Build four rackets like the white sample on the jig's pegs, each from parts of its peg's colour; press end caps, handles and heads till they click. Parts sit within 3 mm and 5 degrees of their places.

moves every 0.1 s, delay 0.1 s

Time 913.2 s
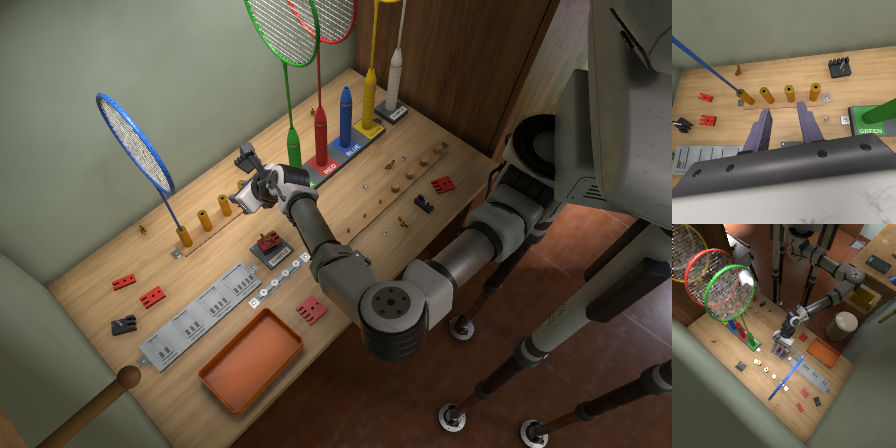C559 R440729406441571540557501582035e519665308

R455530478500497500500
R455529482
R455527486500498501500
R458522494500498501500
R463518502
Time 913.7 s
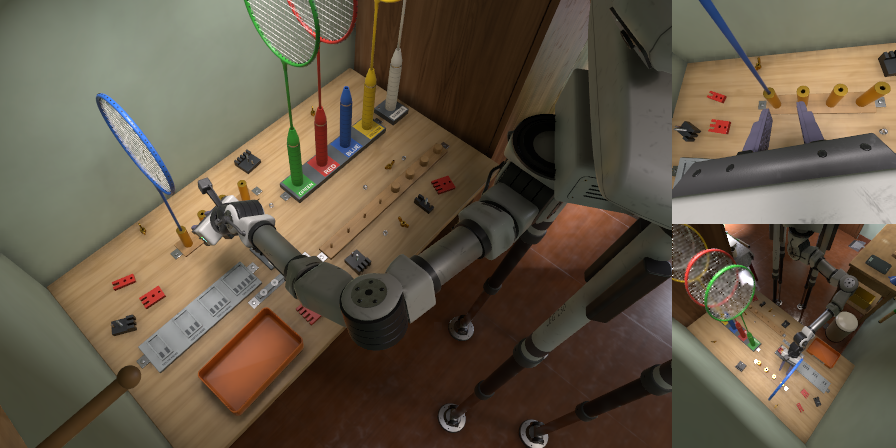C559 R417744396440571538554501584035e513671315

R469512508500499500500
R477508511
R484504510
R490502507
R495501503
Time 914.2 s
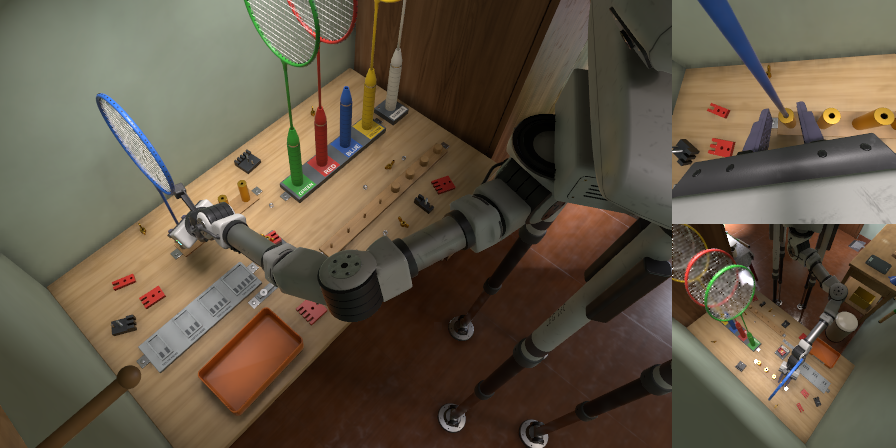C559 R403750399440571537553501585035e505675327

hold
hold
hold
R500500500500500500465
hold
hold
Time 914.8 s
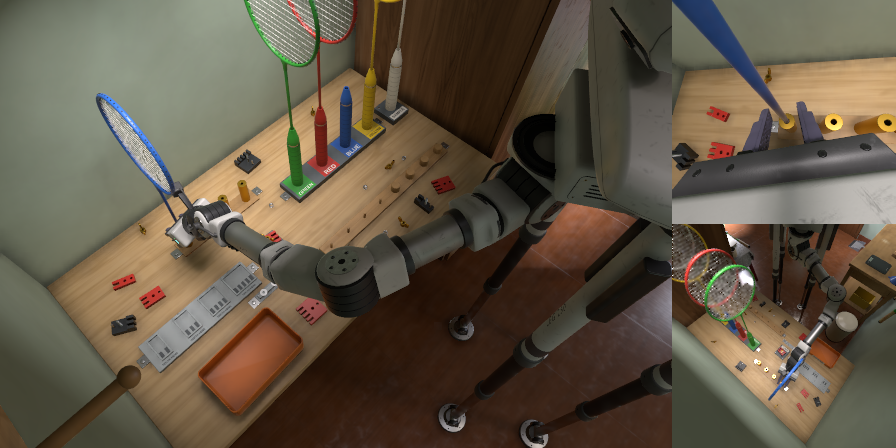C559 R402751399440571537553501585035e504676328

hold
hold
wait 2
R500499500
R500497500
R500493500
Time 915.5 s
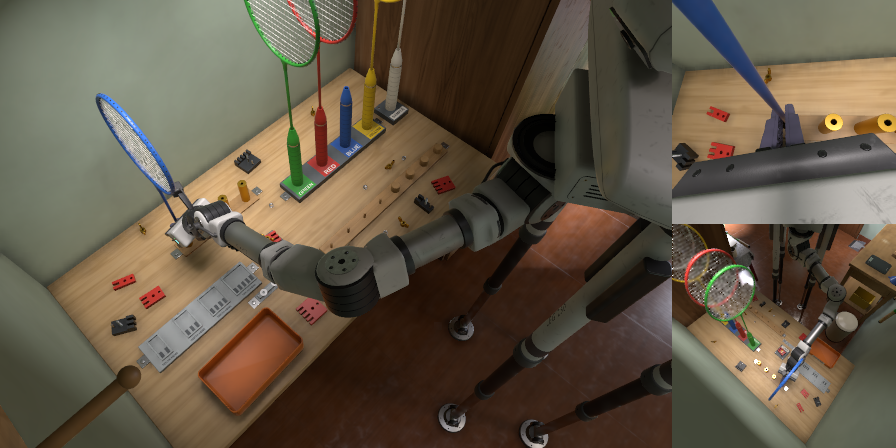C559 R402751399440571537553501585006e504676328

R500486500
R500478500
R500472500
R500469500
R500468500e504485494
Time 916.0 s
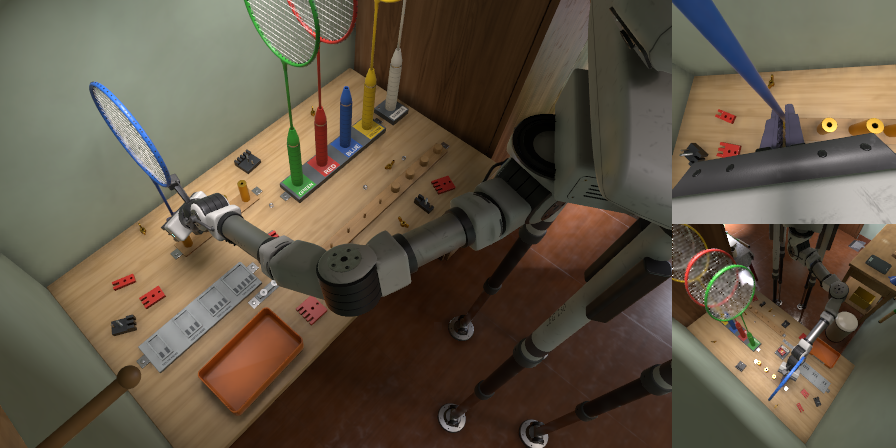C559 R402743399440571537553501585006e505671327

R500469500
R500475500
R500481500
R500490500
R500496500
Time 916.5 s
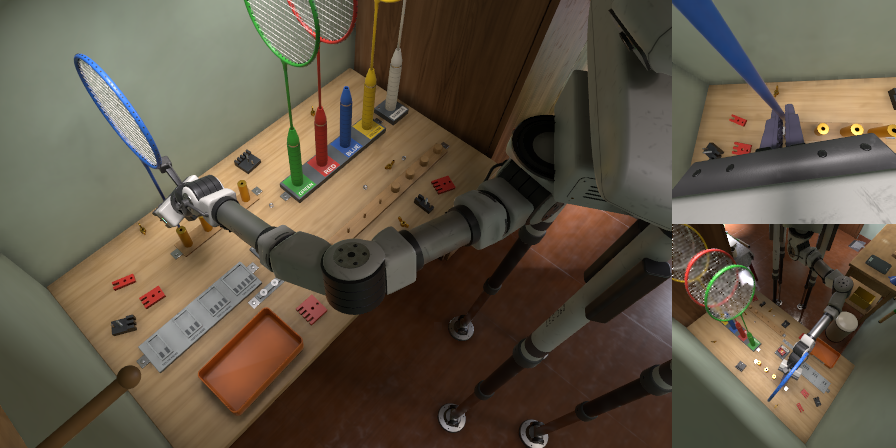C559 R402729399440571537553501585006e506664325

hold
hold
R502498502500497500500
R506496504500494500500
R514493507499489500500
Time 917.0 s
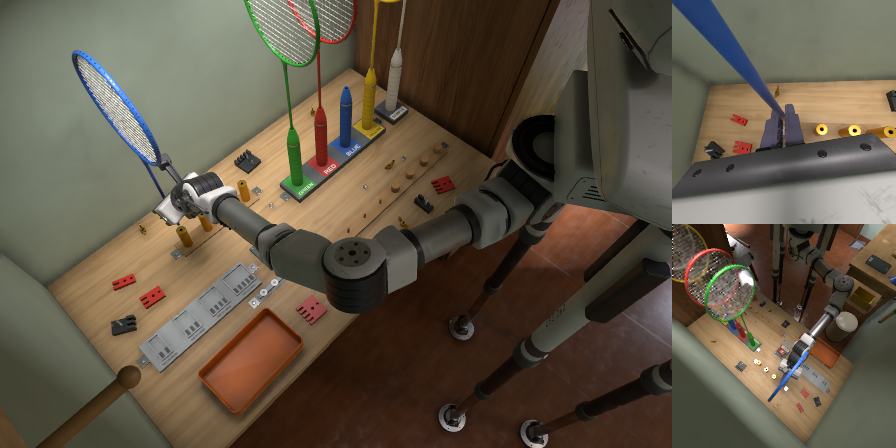C559 R402727400439571536551500586006e506663325

R521489508499485500500
R529482510500483500500
R535478510500483500500
R541474510500484500500
R543470509500486500500
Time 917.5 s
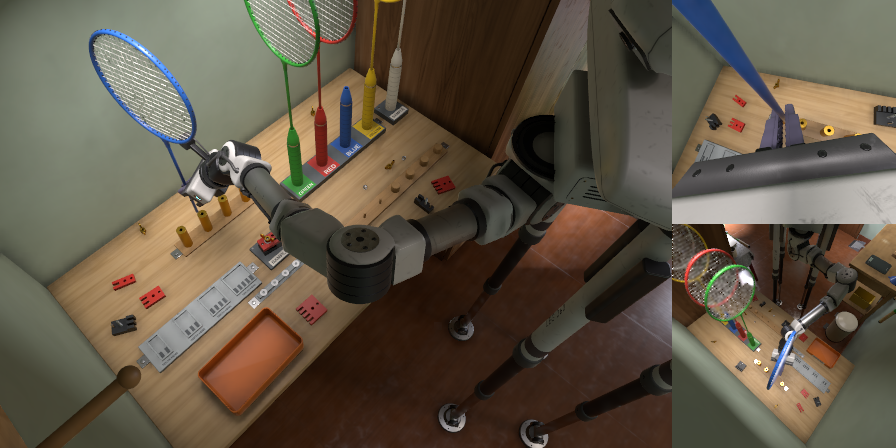C559 R416719404431570518526501596006e508654325

R545468507500488500500
R546467506500490499500e509478497
R546467505500493499500e508491493
R545466504500495499500e509491492
R545466503500497499500e509495490
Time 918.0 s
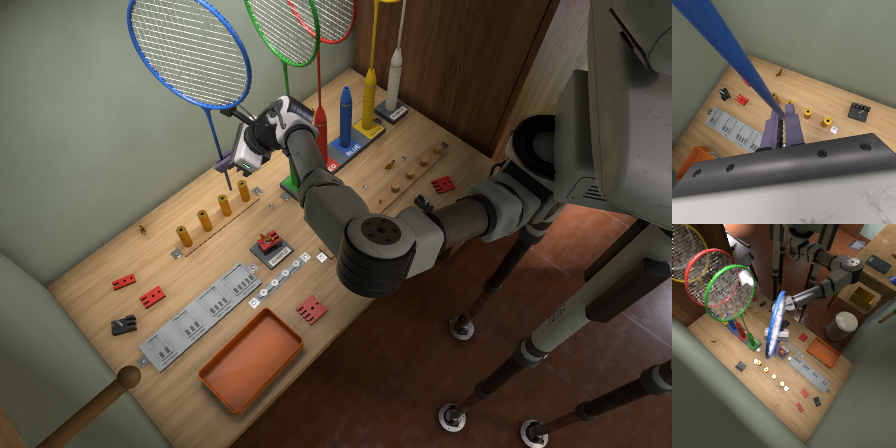C559 R439702408428569506509501600006e512643323

R545465503e509496490
R545466503e509495491
R545466503500501499500e506501492
R545465504500503499500e507498492
R545465504499504499500e509490494
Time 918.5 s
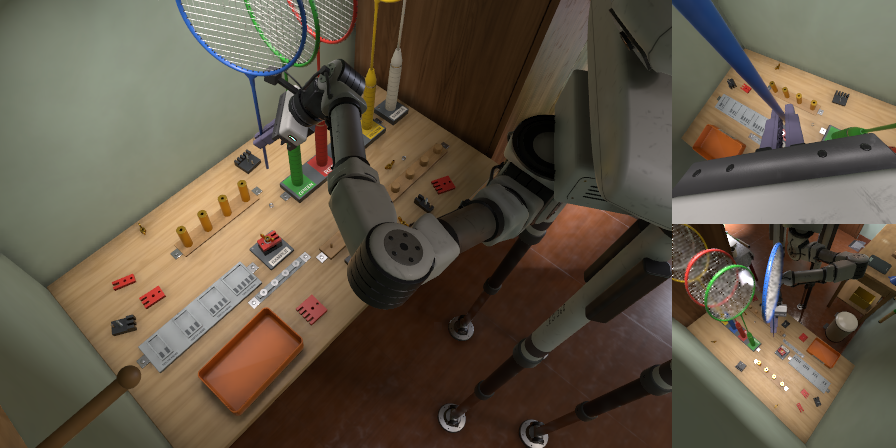C559 R462684410428569505508500600006e517641318

R545465505499505499500
R546467507500506499500e504494498
R547468508500508499500e498504500
R547469510500509499500e497501503
R547470514500511499500e499491507
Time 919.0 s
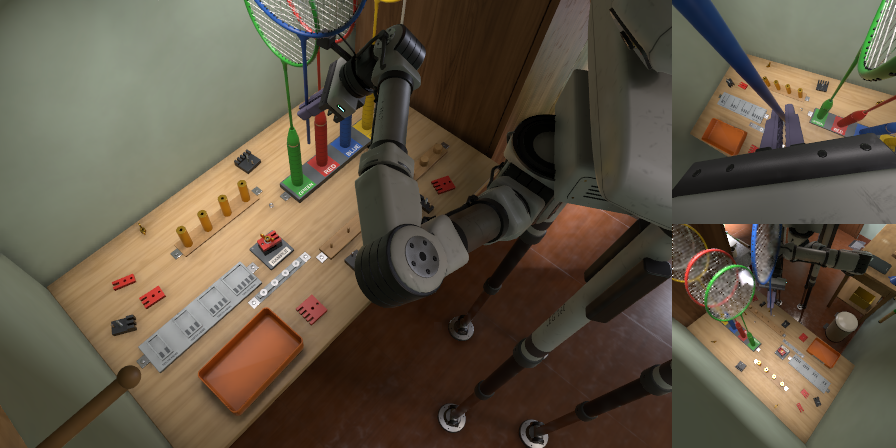C559 R485667413429569513519501598006e519638316

R547471519500513499500e498486511
R546476525499514499500e494485518
R544481532499515499500
R539487540500516499500
R533493547500517499500e478493541
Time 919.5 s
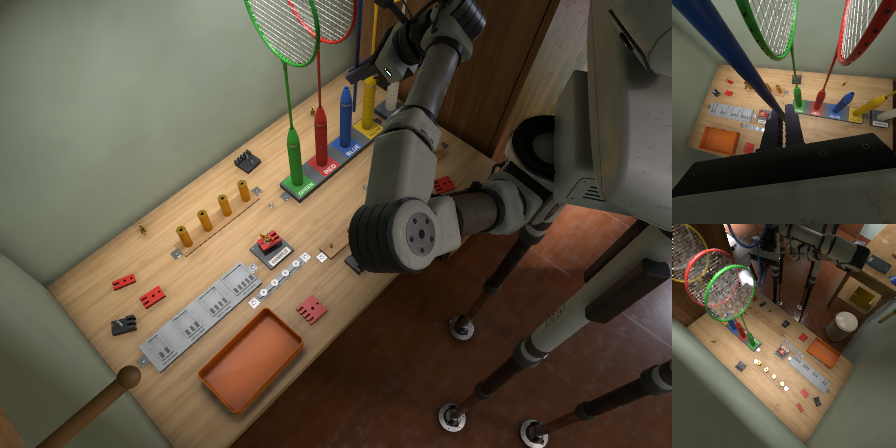C559 R508655425434570527540502592006e517631323

R523502552500515499500e471503549
R513510554500513499500e474506551
R504517554501510499500e474515551
R497520553501508500500e478516548
R491524551501506500500e484514542
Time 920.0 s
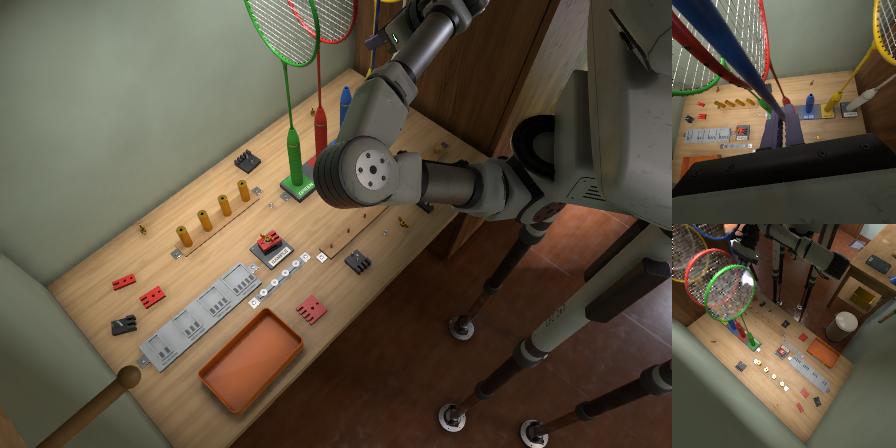C559 R516659451443570542559501580006e506631347

R486528548
R483531543500500500500
R481534539500498500500
R481538533500496500500
R482540526501493500500e494516529
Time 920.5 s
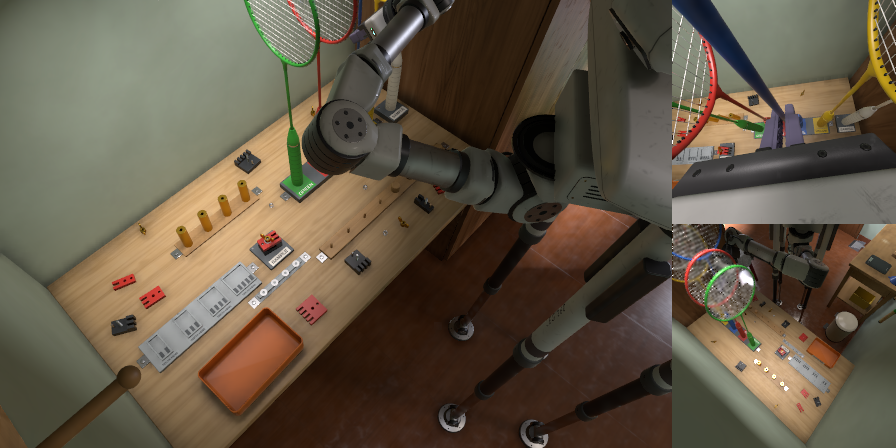C559 R508674474443571542561501579006e500636368

R486537517501493500500e495517523
R491533509500493500500
R495523504
R499513501500498500500
R500505499
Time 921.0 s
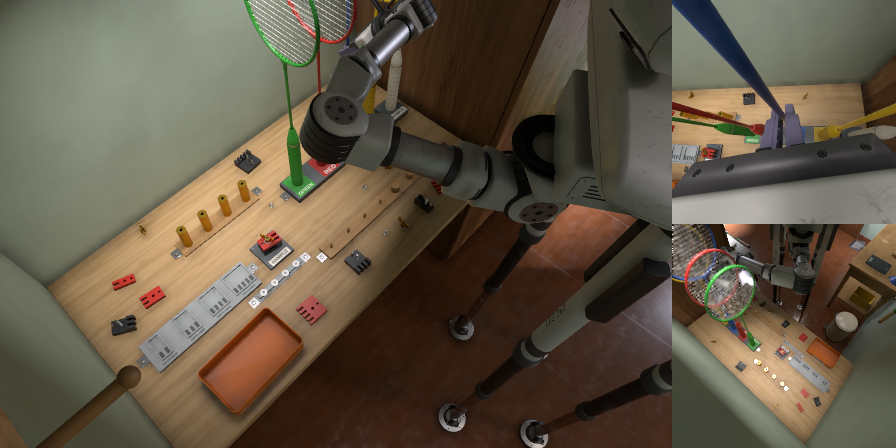C559 R503690481439570537553501585006e498643379

R500502499
hold
hold
R500505500
R500510501
R500513501
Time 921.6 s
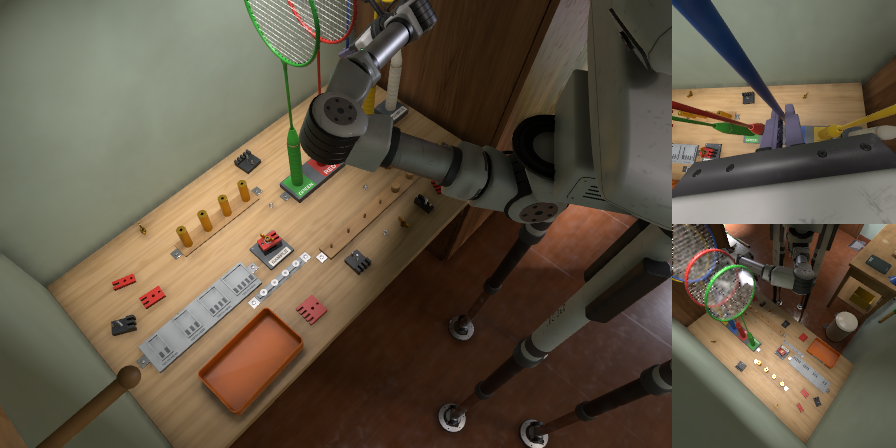C559 R503691481439570537552501585006e498644379

R500514500
R501519500
R501525500
R500529500
R500529500
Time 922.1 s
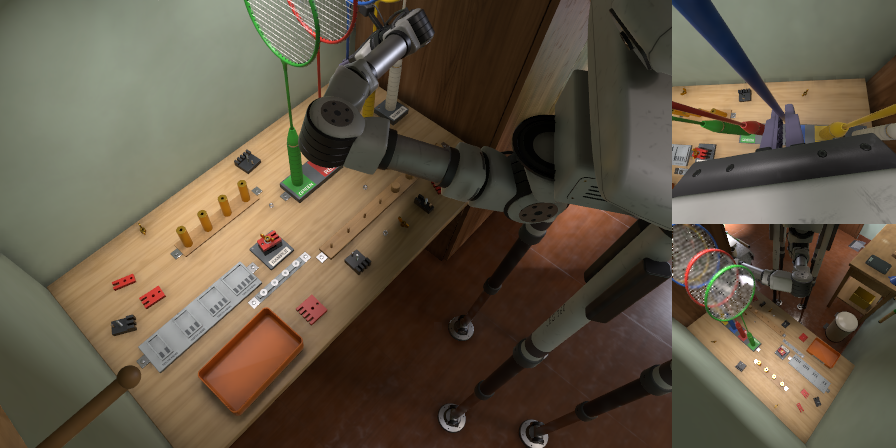C559 R503700481439570537552501585006e497648380

R499523500
R499517500
R498514501e498513502
R498518501e497513500
R498519501
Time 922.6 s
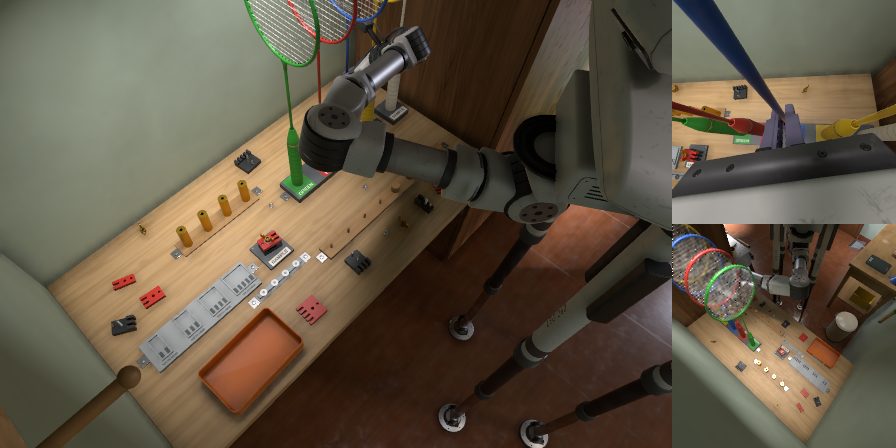C559 R503709481438569537552501585006e496653382

hold
R499515500
hold
R499514499
R499510499
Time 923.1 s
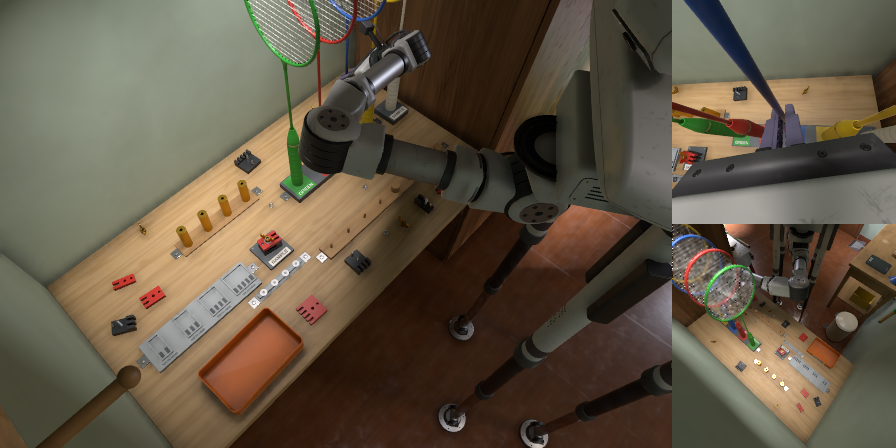C559 R503710481437568538552501585006e496654382

R500505499
R501501499
R501498499
R501497499
hold
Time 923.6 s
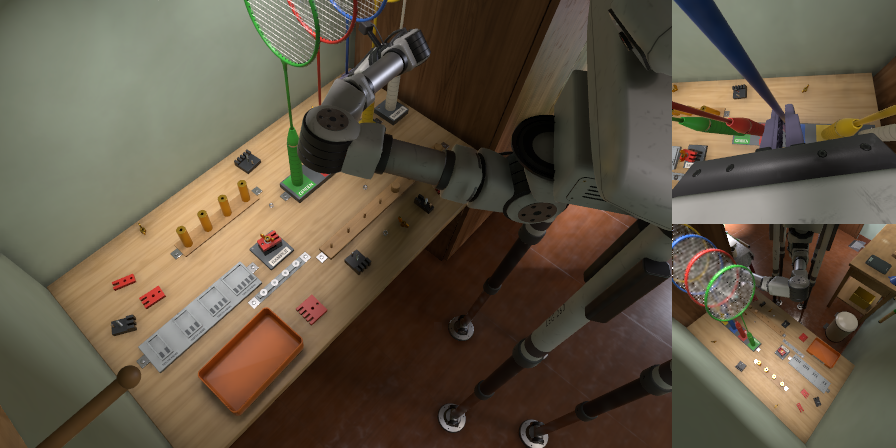C559 R503710481439570537552501585006e496653382

hold
R501499500
R501500500500500500530
R501501499
hold
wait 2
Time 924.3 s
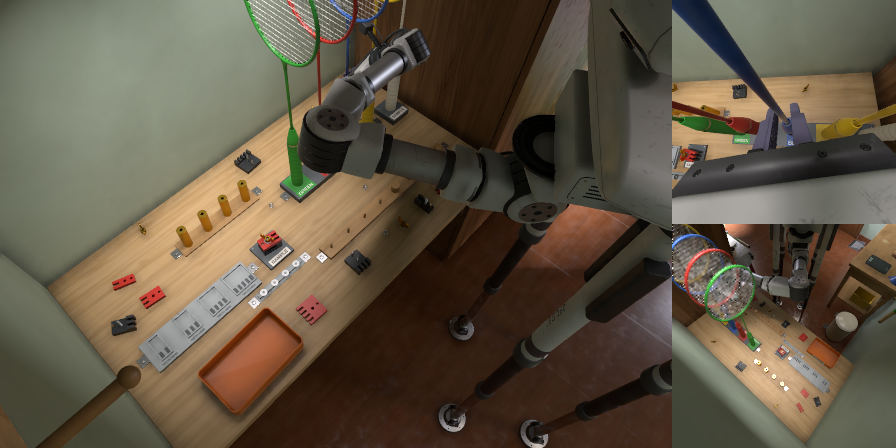C559 R503710481439570537552501585025e496653382

hold
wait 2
R500500500
R502497499
R506494497
R513489494
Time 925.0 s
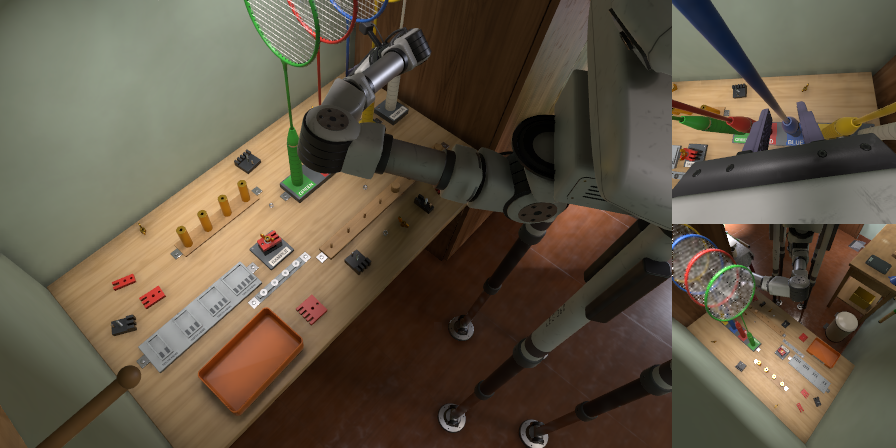C559 R503710481439570537552501585036e496653382

R521485492
R532484492
R541488493
R548493496e506496529
R551497499e509500538
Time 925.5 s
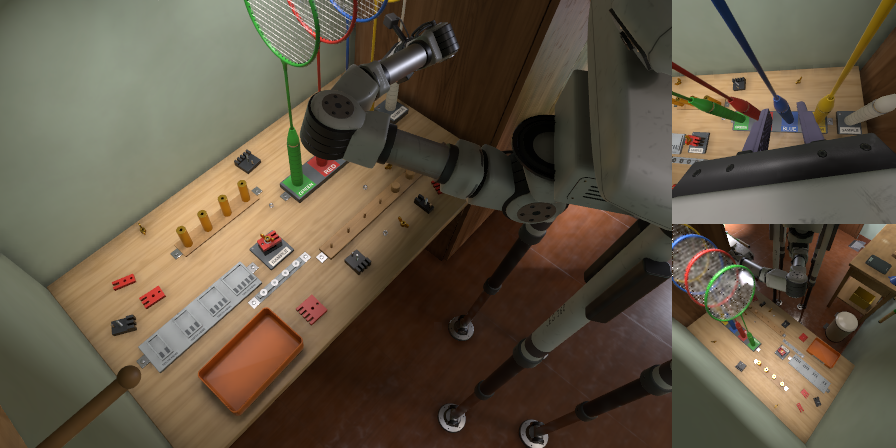C559 R518703477439570537552500585036e497648385

R549500502
R543501503
R531501503
R518501502
R507500500
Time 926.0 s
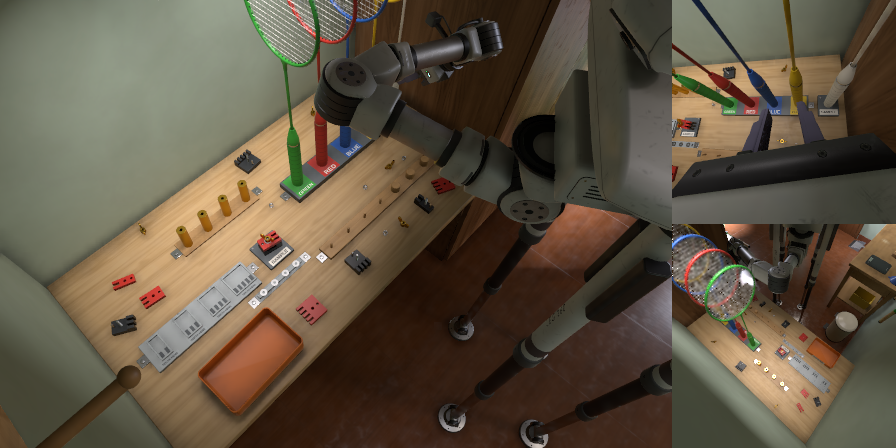C559 R539703478439570537552500585036e503648403

R502500500
hold
hold
hold
hold
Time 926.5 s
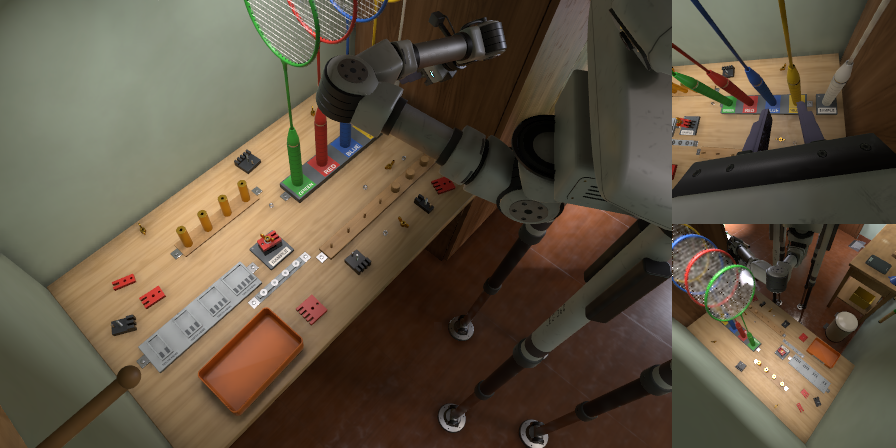C559 R541703478439570537552500585036e504648405

hold
hold
hold
hold
hold
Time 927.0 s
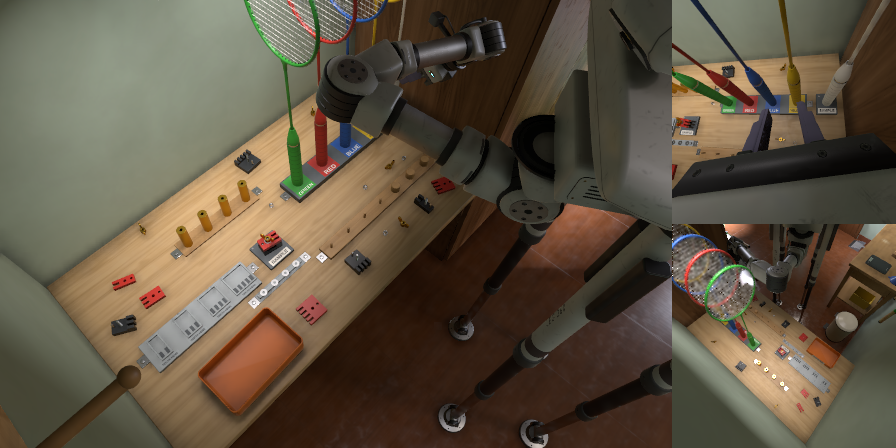C559 R541703478439570537552500585036e504648405

done
